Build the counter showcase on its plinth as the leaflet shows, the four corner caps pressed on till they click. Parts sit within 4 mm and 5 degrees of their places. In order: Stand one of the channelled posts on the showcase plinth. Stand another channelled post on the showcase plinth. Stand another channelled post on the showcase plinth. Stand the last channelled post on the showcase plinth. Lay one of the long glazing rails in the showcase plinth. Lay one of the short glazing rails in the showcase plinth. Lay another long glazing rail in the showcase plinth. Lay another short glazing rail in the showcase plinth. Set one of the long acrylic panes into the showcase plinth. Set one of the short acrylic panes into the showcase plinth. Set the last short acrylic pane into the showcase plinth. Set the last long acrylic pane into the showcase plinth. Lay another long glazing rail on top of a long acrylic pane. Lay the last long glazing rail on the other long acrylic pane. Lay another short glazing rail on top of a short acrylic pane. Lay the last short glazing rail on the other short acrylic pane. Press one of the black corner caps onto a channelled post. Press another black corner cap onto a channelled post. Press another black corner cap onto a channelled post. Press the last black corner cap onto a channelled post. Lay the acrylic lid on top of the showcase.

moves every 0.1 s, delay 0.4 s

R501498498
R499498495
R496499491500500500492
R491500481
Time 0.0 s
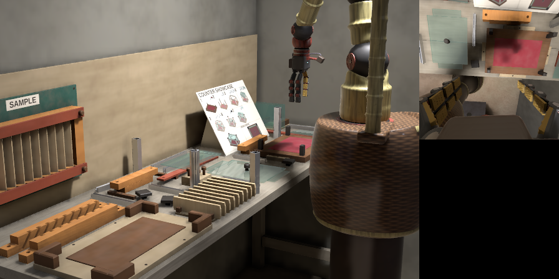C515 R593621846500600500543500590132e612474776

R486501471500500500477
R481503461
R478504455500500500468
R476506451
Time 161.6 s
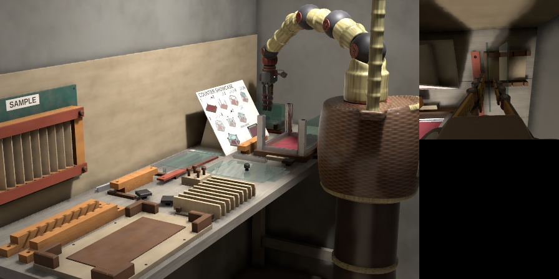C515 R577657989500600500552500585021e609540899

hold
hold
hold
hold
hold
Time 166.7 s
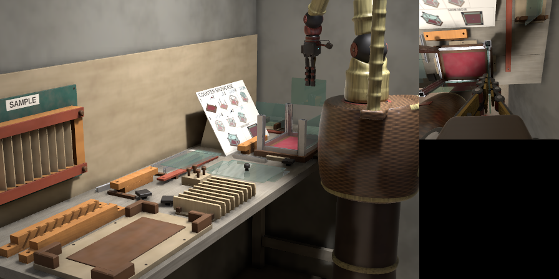C515 R616615916500600500552500585003e634469846

R500528499
R501530499
R501531498
R501531498
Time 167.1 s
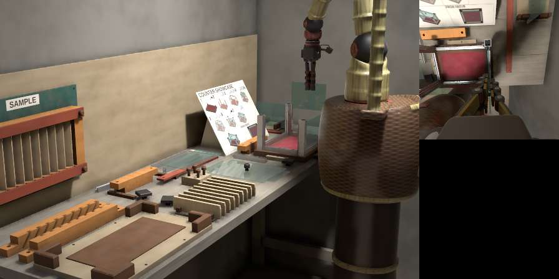C515 R616623917500600499552501585003e633472850

R501531498
R501529499
R500523499
R500516499
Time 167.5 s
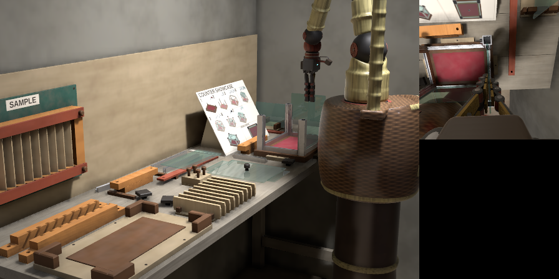C515 R616635917500600499552501585003e631479858

R501511498
R501509498
hold
hold
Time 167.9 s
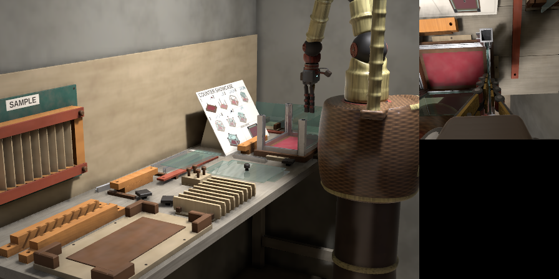C515 R616646917500600499552501585003e629485865

R500500498500500500512
hold
R500499499
hold
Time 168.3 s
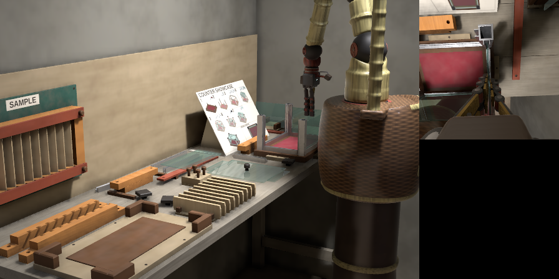C515 R616648917500600500552500585003e629487866

R501498499
hold
hold
hold
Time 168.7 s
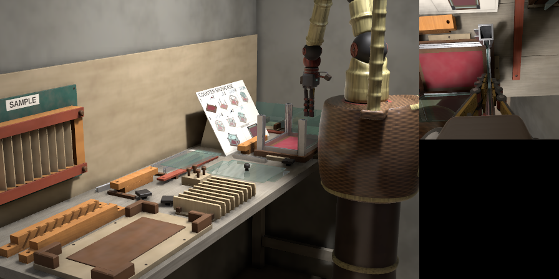C515 R616649917500600500552500585018e629487867

hold
R500492499
R500485498
R500475498
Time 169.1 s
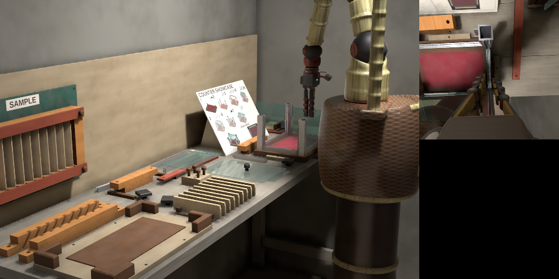C515 R616649916500600500552500585018e629487866

R501469498
R500469502
R499474509
R496485520
R493493530
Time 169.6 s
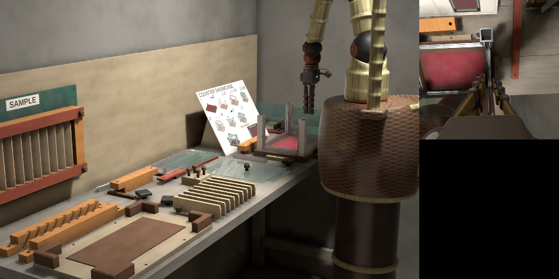C515 R616642916500600500552500585018e630482861

R489500540500500500500
R486502547501500500503
R484504549
R483504550
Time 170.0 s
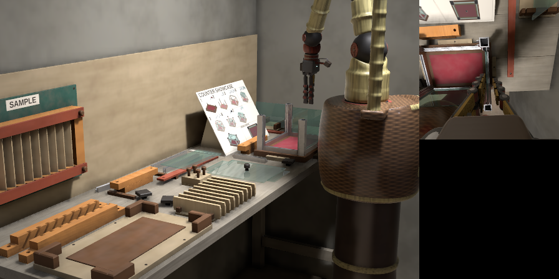C515 R615633922500600500552500585018e630481862

R481505550
R479505551
R477506550
R476506549
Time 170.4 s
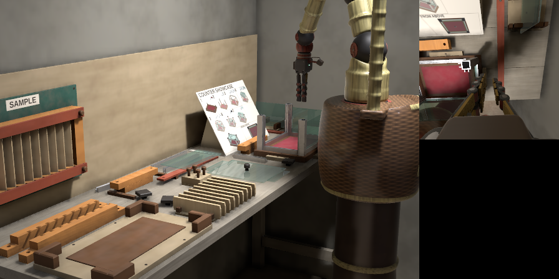C515 R608636945500600499552500585018e627491873

R475506549
R475505549502499501500
R475505548
R476504546
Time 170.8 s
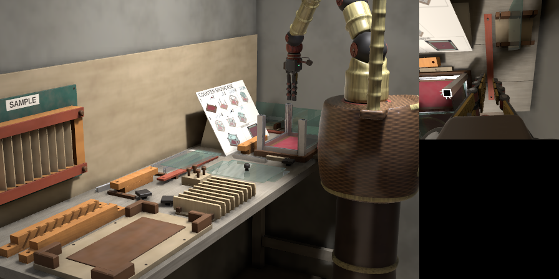C515 R600638963500600499552500585019e621505885

R479504542
R483504536
R488502525
R493500515
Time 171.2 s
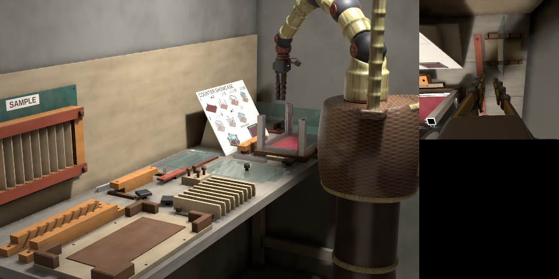C515 R590642984500600500552500586021e616524896

R497498505
R500498499501500500500
hold
hold
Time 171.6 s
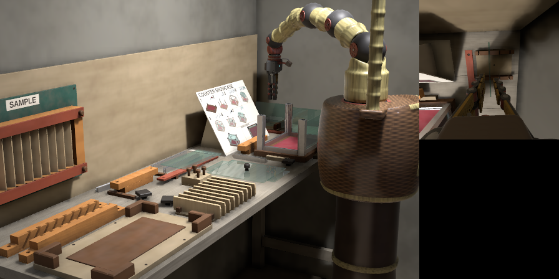C515 R583644998500600500552500586021e613542901

hold
hold
hold
hold
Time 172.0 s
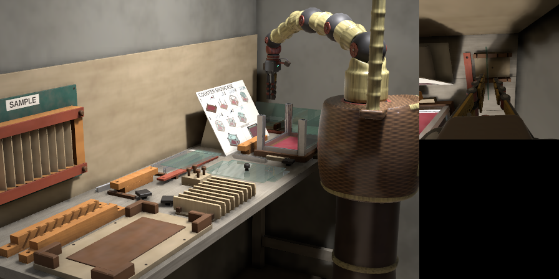C515 R583644999500600501552499586021e613543902

hold
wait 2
R501497497
hold
hold
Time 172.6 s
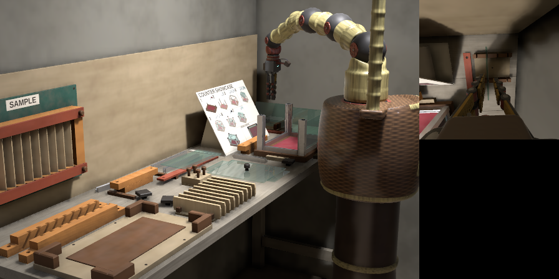C515 R583644999500600501552499586021e613543902

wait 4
R504501493
R507505489501501499500
R507512490
R503517495
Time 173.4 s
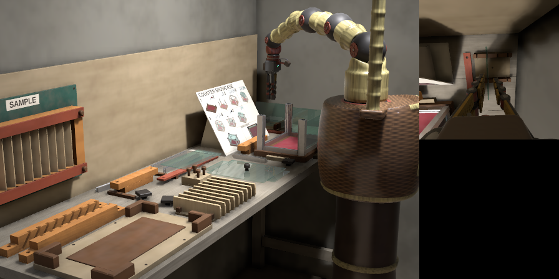C515 R583644999500600501552499586021e613543902

R501523498
R500522499
R501513498
R501502497
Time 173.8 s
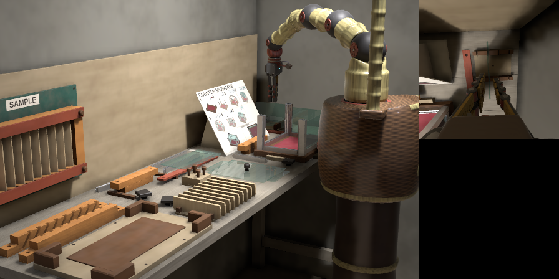C515 R585649997501600501553498585021e613541901

hold
hold
hold
R501498499500500500479
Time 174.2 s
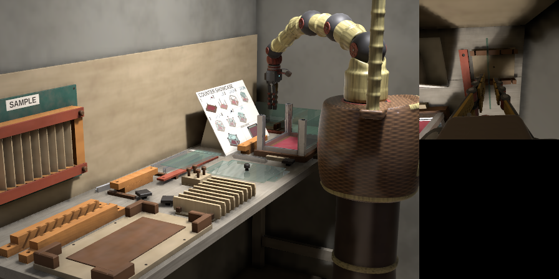C515 R584656997501600501553498585021e613546902

hold
R501498498
hold
hold
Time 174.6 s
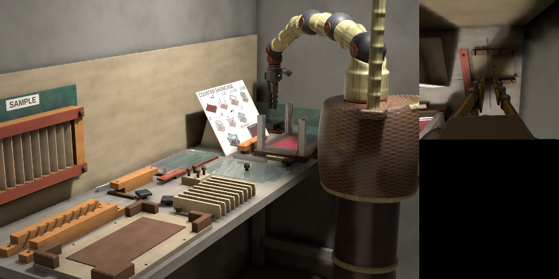C515 R584655997501600501552498585021e613546902

hold
hold
hold
hold
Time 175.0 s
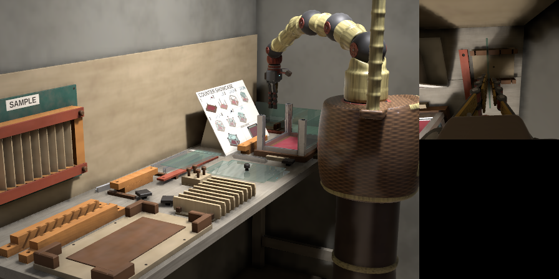C515 R584655997501600501553498585004e613546902

hold
hold
hold
R501492498
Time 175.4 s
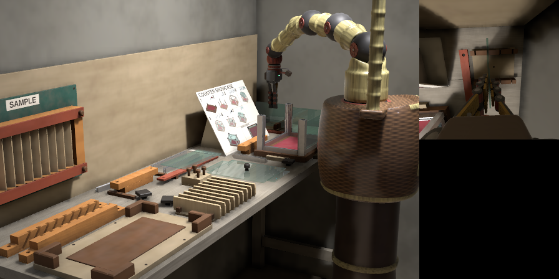C515 R584655997501600501552499585003e613546902

R501486498
R500476498
R501470497
R502468495
R503470492
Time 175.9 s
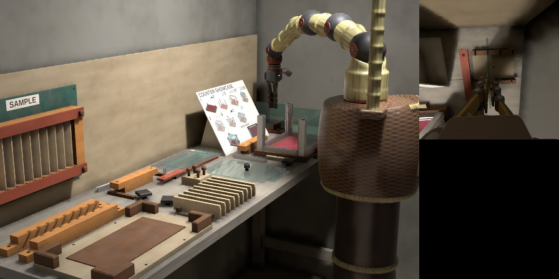C515 R584654997501600501552499585003e613544901

R505473485
R508474478
R511473469
R514470463
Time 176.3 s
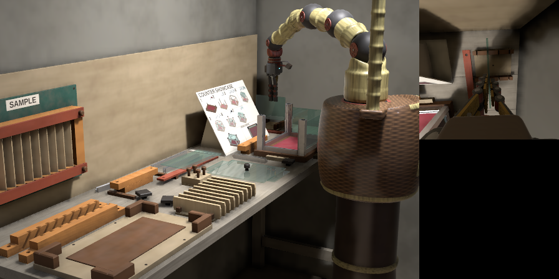C515 R585644996501600502553498585003e614535899

R515469458
R515469456
R514468456
R514468457
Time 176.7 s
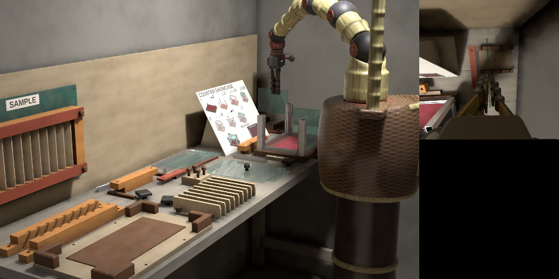C515 R589632985501600502552498585003e617516892

R514468458498500500500
R514469459
R513471463
R511476468
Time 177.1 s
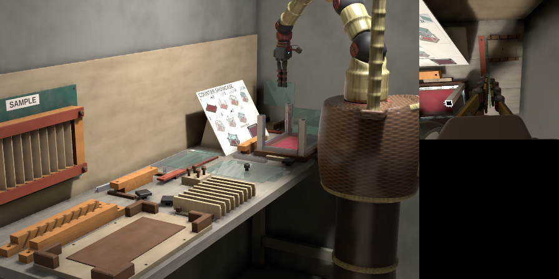C515 R594621970501600502552498585003e621496878

R508483478
R505489487
R503495494
hold
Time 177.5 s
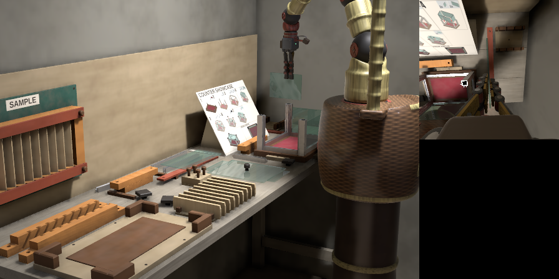C515 R599609952500600502552498585003e625483866

hold
hold
hold
B500506500
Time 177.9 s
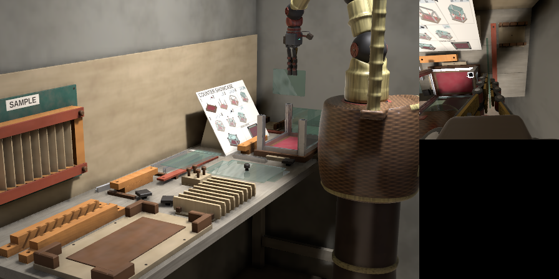C515 R600607949501600501552499585003e626480863

B501517500
B501531500
B501543499
B502553499
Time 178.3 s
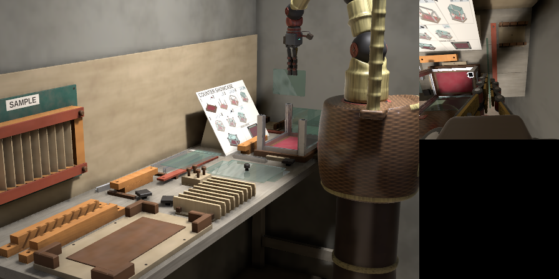C515 R600606949501600501552499585003e626480862

B502560500
B502565500
B502568500
B502568499
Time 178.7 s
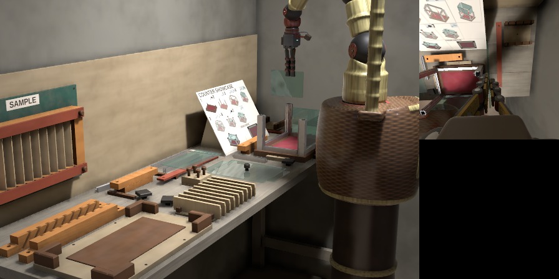C515 R593606934501600501553499585003e619479847

B502565499
B502560499
B502552500
B501542500
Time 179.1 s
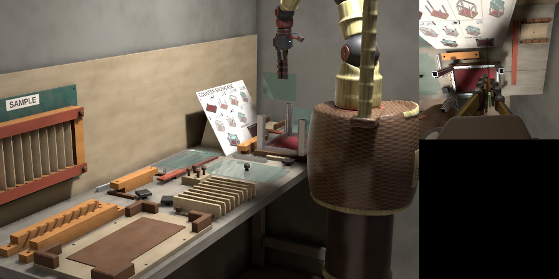C515 R582606913501600500553499585003e606480824

B501530500
B500518500
hold
hold
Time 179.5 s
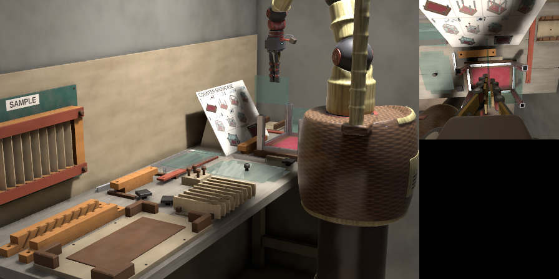C515 R572606892501600501553499585003e596481805

hold
hold
hold
hold
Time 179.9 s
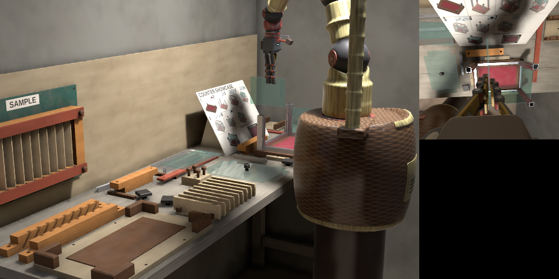C515 R569606886501600501553499585003e594480801

hold
hold
hold
R501498499
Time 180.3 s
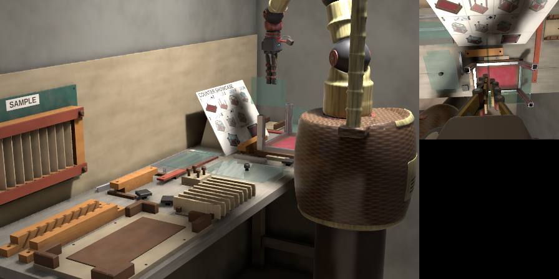C515 R569606887501600501553499585003e594480800

hold
R502498492
R504498486
R508500474
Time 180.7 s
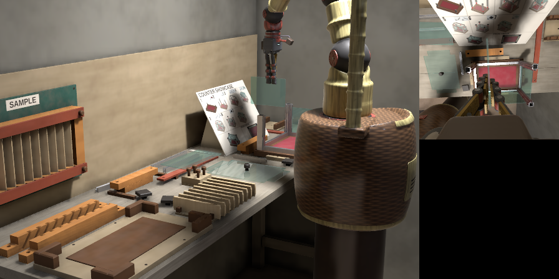C515 R569607887501600500553499585003e594480800

R512501464
R515504454
R516505450
R515508452499500500500
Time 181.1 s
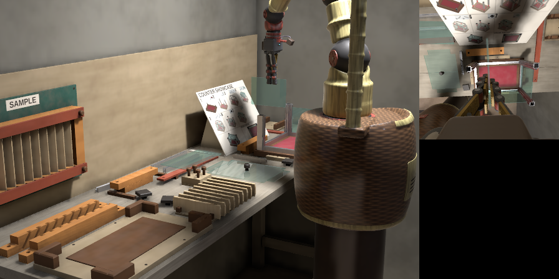C515 R570607884501600501553499585003e595478797

R513509458
R509507470
R506505481
R502502492
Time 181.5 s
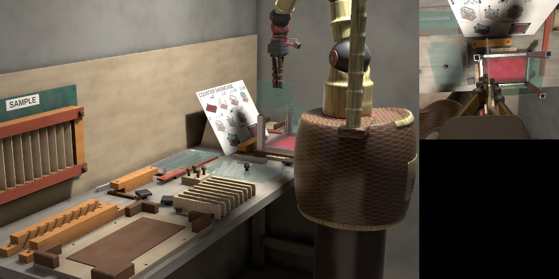C515 R576610863500600501553499585003e599471785

R501500496
hold
hold
hold
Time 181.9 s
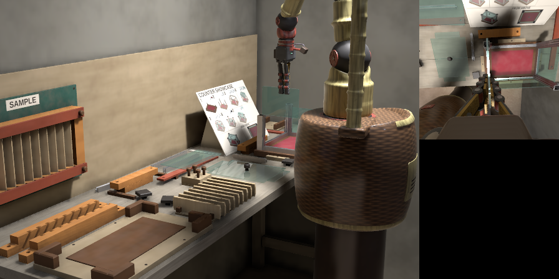C515 R579612854501600501553499585003e600470782

hold
hold
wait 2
R500499499
R500499500
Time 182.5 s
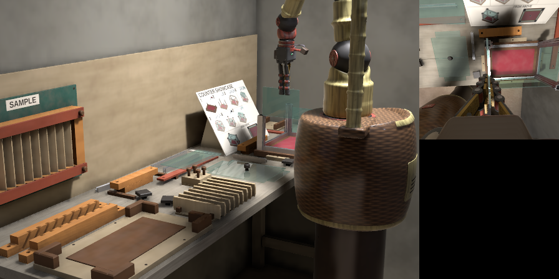C515 R579613854500600500553499585003e600469781

hold
R501499499
R501499498500500500500
hold
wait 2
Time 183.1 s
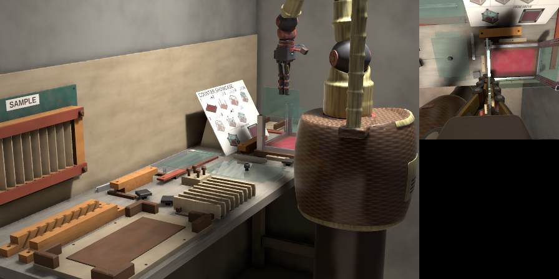C515 R579613855500600500553500585003e600470782

hold
R502497497
R504496496
R504495496499499500500
R504495496
R503496497500500500500
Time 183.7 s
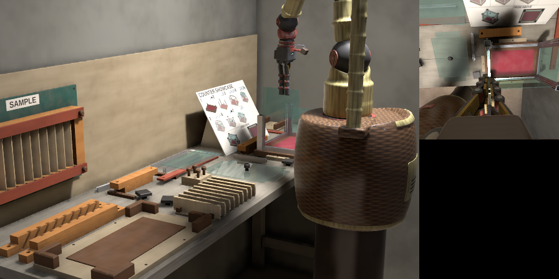C515 R579613854500600500553500585003e600470781

hold
R500501499
R500505499
R500508499
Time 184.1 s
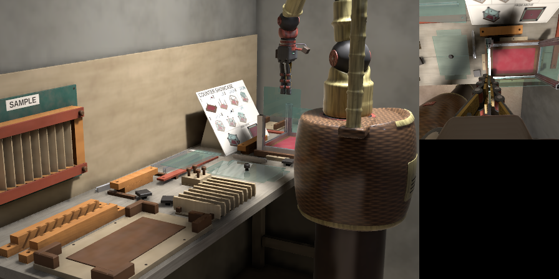C515 R580612853500600499552501585003e601469780

R501509499
R501515498
R501521498
R500527498
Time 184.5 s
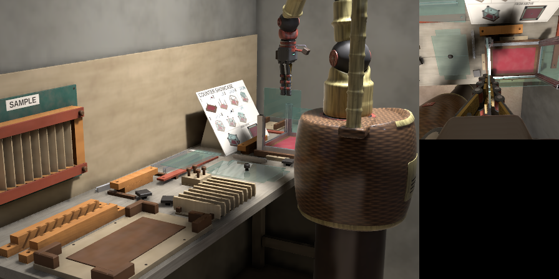C515 R580614853500600499552500585003e601470782

R500530499
R501533498
R501532499
R501531498
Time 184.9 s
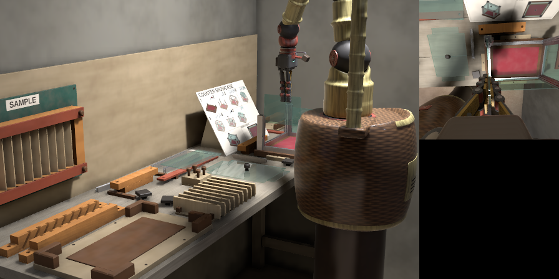C515 R580624853500600499552501585003e599474787

R500528499
R500522499
R501516498
R501511498
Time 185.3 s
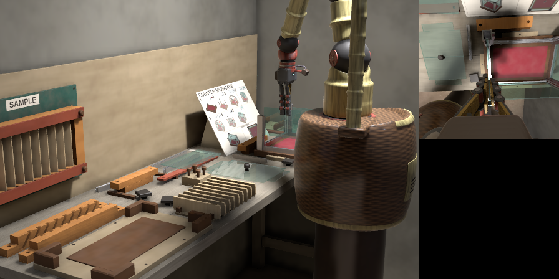C515 R580637853500600499552501585003e597481796

R501509498
hold
R500500499
hold
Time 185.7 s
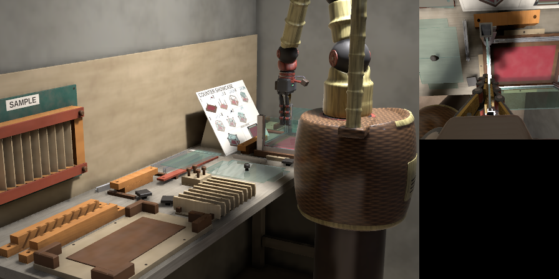C515 R580645853500600499552500585003e595486801

hold
R500500499500500500512
hold
R500499499
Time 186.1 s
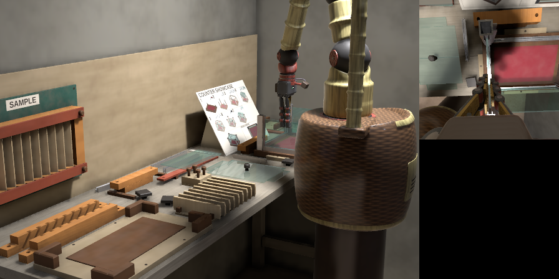C515 R580647853500600499552500585003e595487801

hold
hold
hold
hold
hold
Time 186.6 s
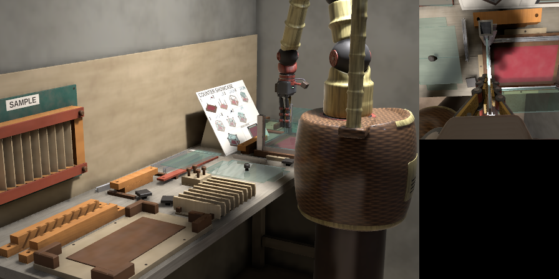C515 R580647854500600499552500585012e595487802

hold
hold
R501493498
R501485498
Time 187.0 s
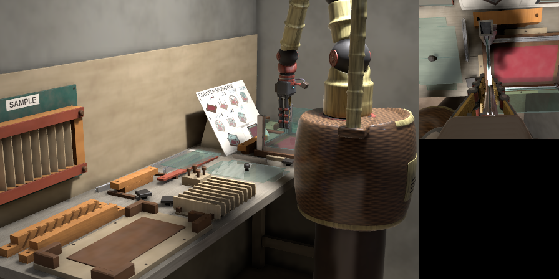C515 R580647853500600499552500585018e595487801

R501475499
R500469498
R496469497500498500500
R490474497500497500508
R480483497500493500500
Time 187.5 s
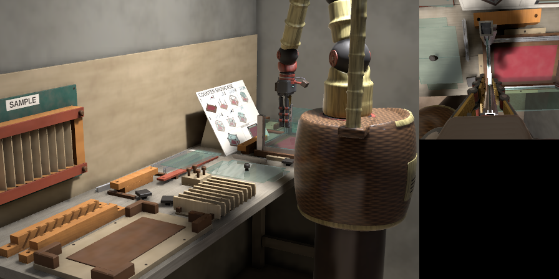C515 R580642853500600500552500585018e596484798

R470492495500490500529
R460499493500486500500
R454502492500483500540
R452504491499481500540
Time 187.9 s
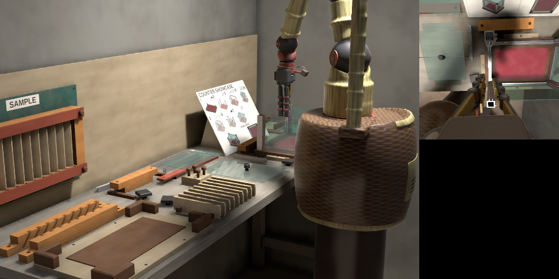C515 R578632853500600500550500587018e596478792

R453505491500480501540
R455508492500480501540
R457509492500480501540
R458510492500480501540
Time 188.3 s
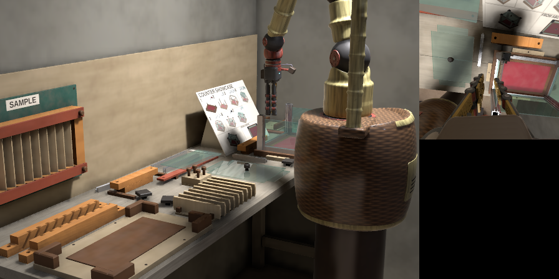C515 R561632851501600500530500595034e586480792

R458511493500480501540
R459513493500480501540
R459514493500480501540
R460515494500480501536
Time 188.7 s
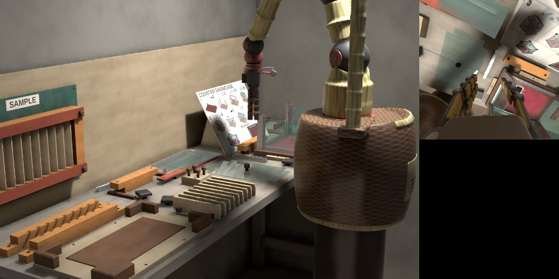C515 R542636848501600499502500600069e576485792

R461516494500480501500
R461518494500480501500
R461520494501480501500
R461522494501480501500
